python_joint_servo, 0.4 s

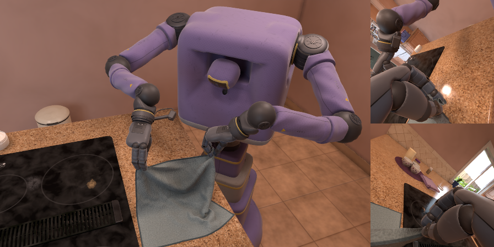R joints 73 27 -71 91 32 -60 52, 628 -82 162, 29 9 -95, 92 25 31, 0, tips 18 33 107, 26 44 107, 7 44 107. L joints 67 33 -59 99 87 -69 -26, 479 74 158, 2 -9 -100, -15 98 -10, 0, tips 17 -32 107, 26 -44 107, 7 -44 107. Torso joints 416. Camera 1125 265 732, -74 -33 -58, -43 90 3
right.servo_j([1.277, 0.471, -1.240, 1.588, 0.550, -1.054, 0.906])
right.gripper.move(0.000)
right.move_thumb(0.018, 0.033, 0.107)
right.move_index(0.026, 0.044, 0.107)
right.move_middle(0.007, 0.044, 0.107)
left.servo_j([1.168, 0.576, -1.023, 1.721, 1.519, -1.208, -0.449])
left.gripper.move(0.000)
left.move_thumb(0.017, -0.032, 0.107)
left.move_index(0.026, -0.044, 0.107)
left.move_middle(0.007, -0.044, 0.107)
torso.move(0.416)

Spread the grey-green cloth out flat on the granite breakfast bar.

right.servo_j([1.205, 0.631, -1.276, 1.758, 0.594, -1.113, 0.954])
right.move_thumb(0.019, 0.059, 0.095)
right.move_index(0.026, 0.028, 0.098)
right.move_middle(0.007, 0.035, 0.102)
left.servo_j([1.100, 0.501, -1.132, 1.821, 1.371, -1.156, -0.343])
left.move_thumb(0.020, -0.058, 0.095)
left.move_index(0.026, -0.027, 0.098)
left.move_middle(0.007, -0.033, 0.102)
torso.move(0.415)
